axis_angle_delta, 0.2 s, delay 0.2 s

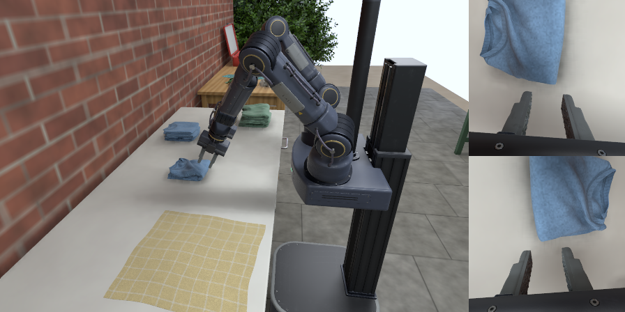R 510 -67 894, 42 7 -90, 91 0 42, 36. L 512 76 895, 42 -7 -91, -91 1 -42, 36. Base. Camera 212 1088 1457, 16 -88 -46, -99 -17 -3

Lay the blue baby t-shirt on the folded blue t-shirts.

right position: 0.8 0.9 -1.1; rotation: -0.07 0.99 -0.14 5.2; gripper: 5.0
left position: 0.7 -0.8 -1.1; rotation: 0.00 1.00 0.00 5.2; gripper: 5.0
